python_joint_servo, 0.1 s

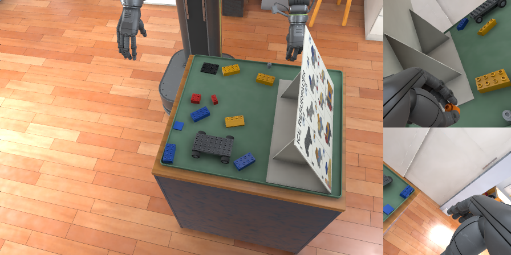R joints 118 10 -110 89 -99 69 -98, 563 39 273, 0 0 -100, 100 0 0, 81, tips 13 -10 103, 18 89 104, 3 90 105, -11 90 102, -24 88 86. L joints -48 48 51 125 56 -64 20, 334 491 92, 3 -5 -100, -95 -31 -2, 8, tips 13 -28 104, 20 -46 105, 6 -51 105, -8 -35 47, -18 -35 42. Torso joints 683. Base. Camera 1188 477 958, -47 -23 -85, -30 95 -10
right.servo_j([2.059, 0.181, -1.916, 1.555, -1.732, 1.200, -1.711])
right.gripper.move(0.081)
right.move_thumb(0.013, -0.010, 0.103)
right.move_index(0.018, 0.089, 0.104)
right.move_middle(0.003, 0.090, 0.105)
right.move_ring(-0.011, 0.090, 0.102)
right.move_little(-0.024, 0.088, 0.086)
left.servo_j([-0.841, 0.838, 0.893, 2.180, 0.977, -1.113, 0.351])
left.gripper.move(0.008)
left.move_thumb(0.013, -0.028, 0.104)
left.move_index(0.020, -0.046, 0.105)
left.move_middle(0.006, -0.051, 0.105)
left.move_ring(-0.008, -0.035, 0.047)
left.move_little(-0.018, -0.035, 0.042)
torso.move(0.683)
base.move(0.000, 0.000, 0.000)

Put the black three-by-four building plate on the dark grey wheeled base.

left.servo_j([-0.729, 1.014, 0.640, 2.168, 0.962, -1.013, 0.361])
left.gripper.move(0.000)
left.move_thumb(0.015, -0.038, 0.101)
left.move_index(0.019, -0.042, 0.103)
left.move_middle(0.005, -0.046, 0.103)
